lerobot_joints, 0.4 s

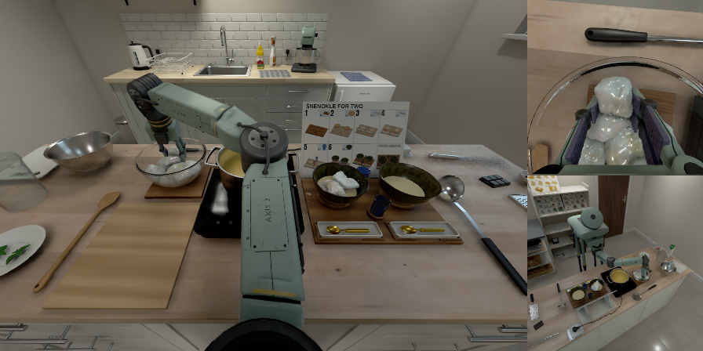R joints 6 106 -87 67 -86 89 56, 821 319 65, 23 8 -97, 11 -99 -5, 43. Torso joints 618. Base. Head 0 40. Camera 241 0 457, 76 0 -64, 0 -100 0
{"j1.pos": 5.8, "j2.pos": 106.1, "j3.pos": -86.7, "j4.pos": 67.2, "j5.pos": -86.0, "j6.pos": 89.1, "j7.pos": 56.3, "grip.pos": 36, "t1.pos": 617.9, "forward.pos": 0.0, "left.pos": 0.0, "turn_left.pos": 0.0, "pan.pos": -0.1, "tilt.pos": 40.1}

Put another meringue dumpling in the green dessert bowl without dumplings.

{"j1.pos": 4.2, "j2.pos": 110.0, "j3.pos": -84.6, "j4.pos": 62.8, "j5.pos": -83.6, "j6.pos": 93.2, "j7.pos": 54.1, "grip.pos": 35, "t1.pos": 617.9, "forward.pos": 0.0, "left.pos": -0.1, "turn_left.pos": 0.0, "pan.pos": -0.1, "tilt.pos": 40.1}
